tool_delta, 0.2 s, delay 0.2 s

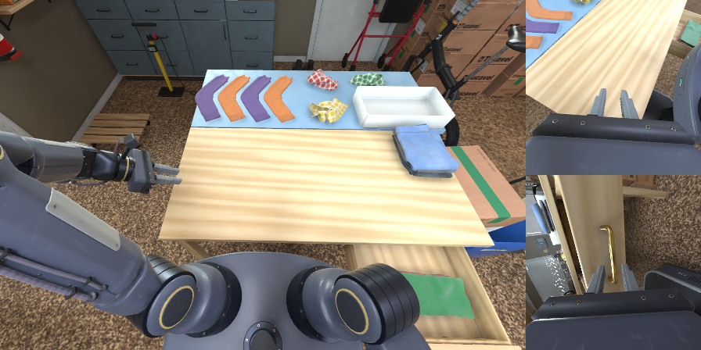R 506 803 -158, 3 50 87, -2 87 -50, 30. L -258 519 330, 65 71 28, 39 0 -92, 25. Base. Camera 1529, 0 84 54, 100 0 0

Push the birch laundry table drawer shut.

R499501529500500500500 L500500500500500500500 B500500500
